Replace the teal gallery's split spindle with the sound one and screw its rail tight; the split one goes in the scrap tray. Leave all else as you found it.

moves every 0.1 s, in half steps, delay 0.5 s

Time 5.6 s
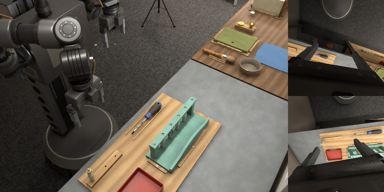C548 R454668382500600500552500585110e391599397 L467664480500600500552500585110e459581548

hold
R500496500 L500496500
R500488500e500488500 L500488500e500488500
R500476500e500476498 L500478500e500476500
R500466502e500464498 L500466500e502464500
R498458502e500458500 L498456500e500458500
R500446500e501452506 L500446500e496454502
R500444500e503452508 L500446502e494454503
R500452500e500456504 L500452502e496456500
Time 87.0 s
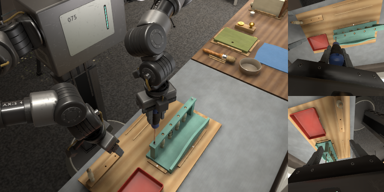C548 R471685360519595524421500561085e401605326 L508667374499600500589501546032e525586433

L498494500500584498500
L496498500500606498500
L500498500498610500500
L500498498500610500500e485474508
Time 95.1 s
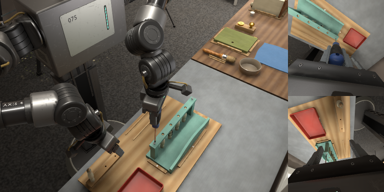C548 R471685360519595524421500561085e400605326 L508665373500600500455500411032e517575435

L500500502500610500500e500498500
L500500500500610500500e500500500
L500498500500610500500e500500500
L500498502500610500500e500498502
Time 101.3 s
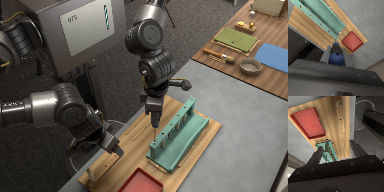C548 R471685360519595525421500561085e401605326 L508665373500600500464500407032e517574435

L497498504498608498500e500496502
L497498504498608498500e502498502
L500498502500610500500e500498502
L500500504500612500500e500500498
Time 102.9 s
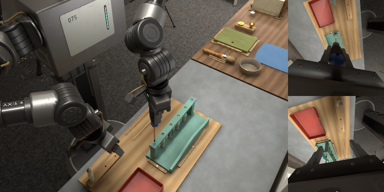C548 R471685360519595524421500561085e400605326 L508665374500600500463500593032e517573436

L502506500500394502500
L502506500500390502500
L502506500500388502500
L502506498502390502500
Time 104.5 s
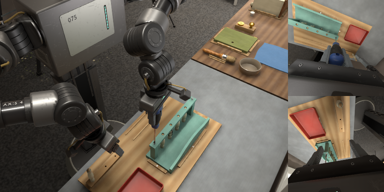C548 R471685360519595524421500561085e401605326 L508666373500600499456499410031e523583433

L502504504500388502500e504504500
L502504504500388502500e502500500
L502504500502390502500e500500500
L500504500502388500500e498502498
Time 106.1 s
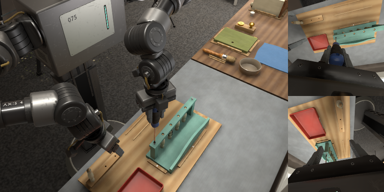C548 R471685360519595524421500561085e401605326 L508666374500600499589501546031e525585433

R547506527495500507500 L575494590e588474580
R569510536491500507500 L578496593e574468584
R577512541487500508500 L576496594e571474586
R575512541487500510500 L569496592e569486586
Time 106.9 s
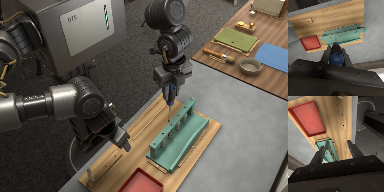C548 R480687365515597520421499561064e415604328 L523659394501600500589499546031e541574451

R574512546487500510500 L571496592e540500596
R572514548489500507500 L571496590e534504597
R571514552491500505500 L571494590e528506597
R567516554493500505500 L569496590e521508594
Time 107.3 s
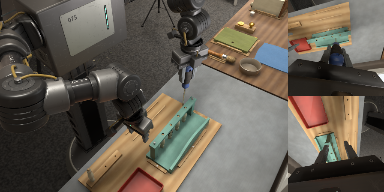C548 R496689374508599512421499561051e439602338 L538658413500600500589500546031e555572470

R561518557 L567496589e515506591
R555518558 L564496583e504496582
R540514546 L548496563e497492559
R524508531 L531496539e498496536
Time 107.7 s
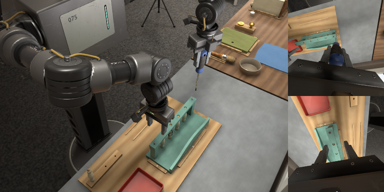C548 R514692385501600502421499562051e464603359 L555657435500600500589500546031e565573496

R510504513 L512498517
R502502502 L502498502
hold
hold
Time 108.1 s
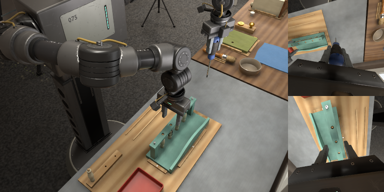C548 R527696397499600500421499561051e475606374 L569657453500600500589500546031e567573514

R498508500
R498520502500498498500
R498534500
R500538500
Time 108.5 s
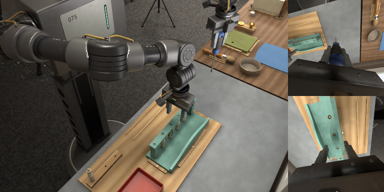C548 R529697400499600500421500562051e476607376 L572656456500600501589499546031e567573516

R500532500502500500500
R500520500
hold
R498502500
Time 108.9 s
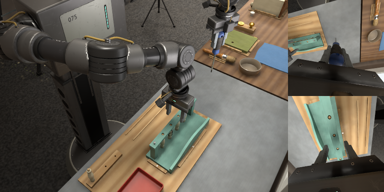C548 R529700400500600499421500561051e477610376 L572656457500600500589500546031e567573516

R498500500500500500460
R500500500500500500460
R500500500500500500460
R500500500500500500460
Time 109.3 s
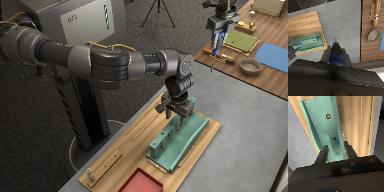C548 R529706400500600500421500561051e477613376 L572656456500600501589500546031e567573516

R500498500500500500466
hold
hold
R498500500
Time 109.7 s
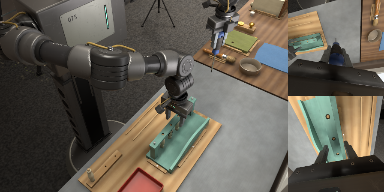C548 R529706400500600500421500561041e477613376 L572656456500600501589499546031e567573516

hold
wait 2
R500498500
R500494500
R500490500
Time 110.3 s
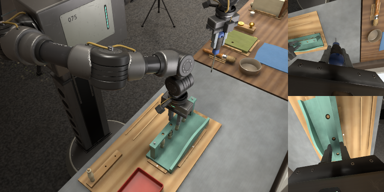C548 R528706400500600500421500561025e477613376 L572656456500600501589499546031e567573516

R498490500
R498488498
R500490498
R500492500
R498494502
hold
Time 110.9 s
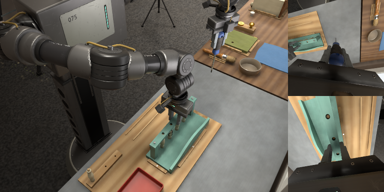C548 R529705400500600500421500561025e477613376 L572656456500600501589500546031e567573516

hold
hold
R500490500
R494482503
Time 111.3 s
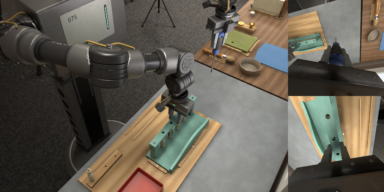C548 R529703400500600500421500561025e477611376 L572656456500600501589499546031e567573516

R474480519
R452486538e485482480
R437494550
R434504552e490492485
R445526543e497508492
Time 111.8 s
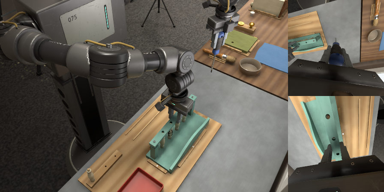C548 R528701400500600500421500561025e476610375 L572656456500600501589500546031e567573516

R459548531e504528500
R480566516
R495570505
R498574500
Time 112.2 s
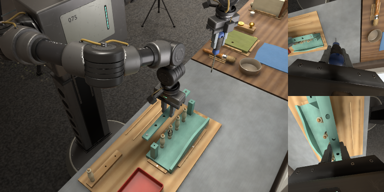C548 R518699408501600500421500561025e474607372 L572656456500600501589500546031e567573516

R498572500
R500560500
R500544500
R500530500
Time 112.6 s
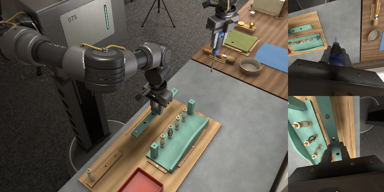C548 R511710413500600500421500561025e475616372 L572656456500600500589499546031e567573516

R500524498
R498520498
R500516500
R500512500
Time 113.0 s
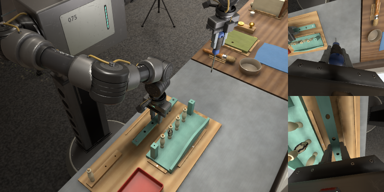C548 R511723413500600500421500561025e476624373 L572656456500600501589499546031e567573516

R500508500500500500511
R498504500
hold
hold
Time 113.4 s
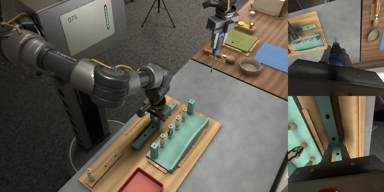C548 R511729413500600500421500561025e476629374 L572656456500600501589499546031e567573516

hold
hold
R500484500e502482500
R500466500500498498500
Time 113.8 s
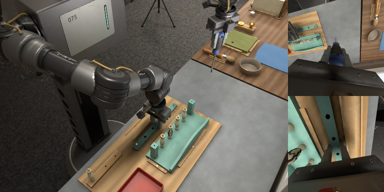C548 R511730413500600500421500561035e476630374 L572656456500600501589500546031e567573516

R498448498496492497500
R498440496490482497500
R497448492481464496500
R499464490475450493500
R499472488473444491500
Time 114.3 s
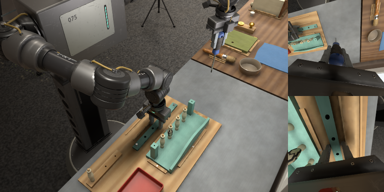C548 R511728413500600500421500561036e476627374 L572656456500600501589500546031e567573516

R498472486471442491500e512452533
R500474486471442491500e510454531
R500476484471442491500e507466525
R502480482473444491500e503494510
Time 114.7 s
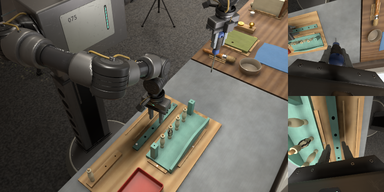C548 R511718412503600493413506549036e477619375 L572656456500600501589499546031e567573516

R504484481473444491500e500498500
R506488481473444491500
R506490479471442489500
R508492481471442489500
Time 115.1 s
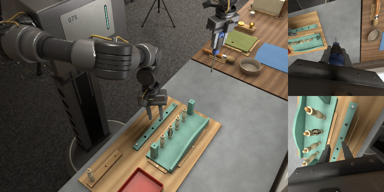C548 R511713409516596477402518506036e479609382 L572656456500600501589500546031e567573516

R508494481473444491500e491518475
R508496479473444491500e485526459
R507498477473444491500e477534444
R507498477473444489500e465536430
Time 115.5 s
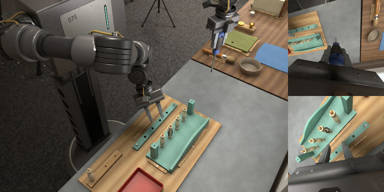C548 R512709405537588468412521457036e480607383 L572656456500600501589499546031e567573516

R506498481475448491500e459532422
R504498485479460492500e458520436
R503498492487474493500e466510454
R502498496494486497500e479502472
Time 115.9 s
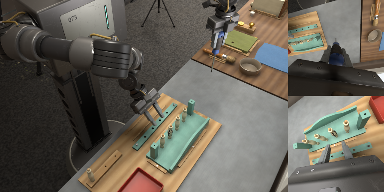C548 R514708401555578471440513421036e477611376 L572656456500600500589500546031e567573516

hold
hold
hold
R506506499
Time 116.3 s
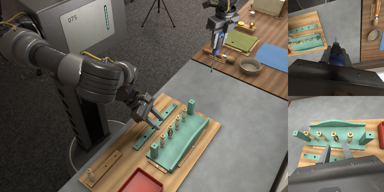C548 R515707398567571478467502406036e470615365 L572656456500600501589499546031e567573516

R514516496
R523528493502500502500
R533536490e479544476
R535534490500498500500e477552473
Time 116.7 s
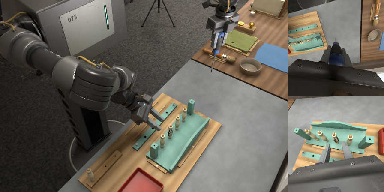C548 R515707397570569480473500404036e468616361 L572656456500600501589499546031e567573516

R529530490e482542484
R521520493
R514514498
hold
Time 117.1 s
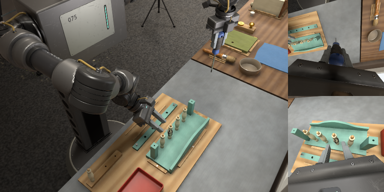C548 R519711396569570480472500404036e466621358 L572656456500600500589499546031e567573516

hold
hold
R500500498500500500464
hold
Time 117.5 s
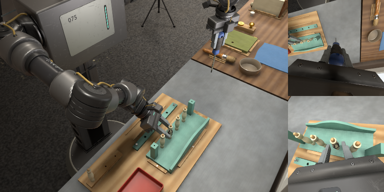C548 R525717394569570481473500404036e464627356 L572656456500600501589499546031e567573516

hold
hold
hold
hold
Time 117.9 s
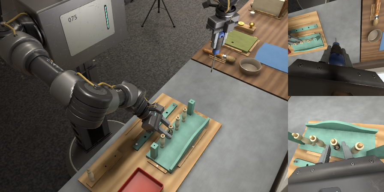C548 R526718395569570481473500404036e464627357 L572656456500600501589500546031e567573516

hold
hold
R498492500
R498480500
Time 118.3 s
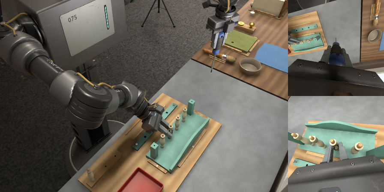C548 R526718394569570481473500404019e464627356 L572656456500600501589499546031e567573516

R498462500502502500500
R498446498504504502500
R493422493510510503500e497436494
R488404485519518506500e489410493
R481404472527526509500e472408481
R473422459534532512500e454430467
R467454445542540515500e436458451
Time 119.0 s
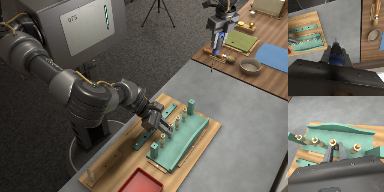C548 R525714394569570481473501404019e463625356 L572656456500600501589500546031e567573516

R464484436548548516500
R463502430552550516500
R461510428554550516500
R461512426554550518500
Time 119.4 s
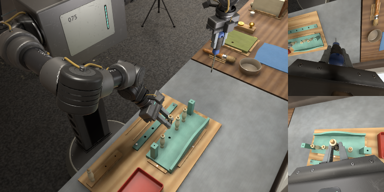C548 R523696391564575482462511408019e460609353 L572656456500600501589500546031e567573516

R459512424552550518500
R459510428552548516500
R461512428552550516500
R463516430552550518500e441528477
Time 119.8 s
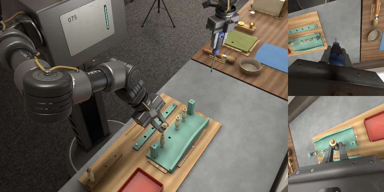C548 R516690379550586490432532434019e445604342 L572656456500600500589500546031e567573516

R464524436552550518500
R465534440552550516500
R465548442552550516500
R466564448550546514500
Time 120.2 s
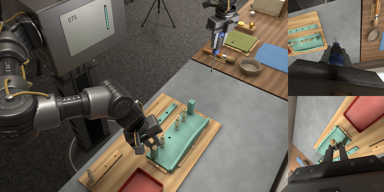C548 R507693361538592512410540483019e424612330 L572656456500600500589500546031e567573516

R469574455546544515500
R476564469534534512500
R486544484521522508500
R495522495510510503500
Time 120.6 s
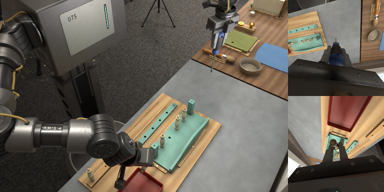C548 R499699347535587534408524531019e414622327 L572656456500600501589500546031e567572516

hold
R500498500
hold
hold
